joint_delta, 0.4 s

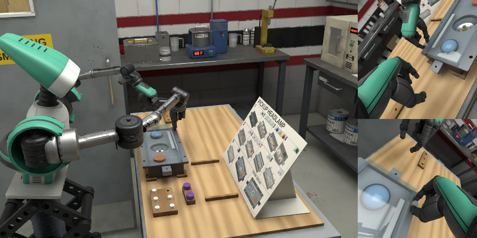R joints 100 -5 -82 49 108 -65 -38, 551 185 95, -1 1 -100, 4 100 1, 3, tips 15 34 124, 16 59 126, 7 45 63, -10 43 56, -22 42 51. L joints 76 94 -53 122 98 -63 0, 448 318 136, 1 0 -100, -87 49 -1, 22, tips 15 -21 124, 15 -73 125, 6 -43 74, -10 -40 66, -21 -39 59. Torso joints 209. Base. Camera 348 -1269 773, 14 91 -40, 99 -17 -3

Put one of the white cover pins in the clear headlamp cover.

R508499506497500489504504t500496500i500503500m500500500r500500500l500500500 L501500501501500500500501t500500500i500500500m500500500r500500500l500500500 B500500500
